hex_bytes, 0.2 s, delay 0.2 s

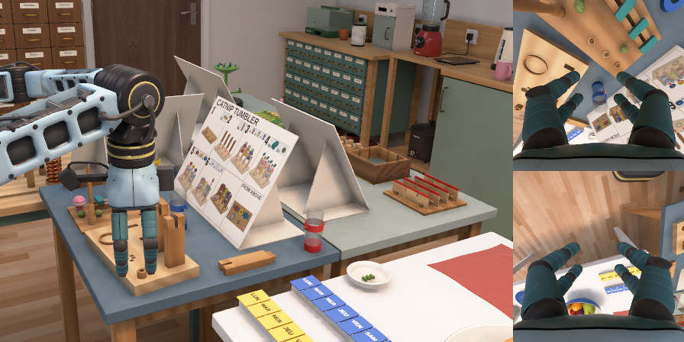R -151 390 686, 0 100 0, -22 0 98, 50, tips 19 -33 131, 19 33 131, -19 33 131, -19 -33 131. L -284 509 1314, 16 99 6, 32 -11 94, 49, tips 18 32 131, 19 -33 131, -19 -32 131, -19 32 131. Base. Camera 661, 1 36 93, 100 -4 0

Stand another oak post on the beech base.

8008008008008008008D480080080080080080080080080080080080095C9CF8B37B679264E914800800800800800800800800800800800800800800800
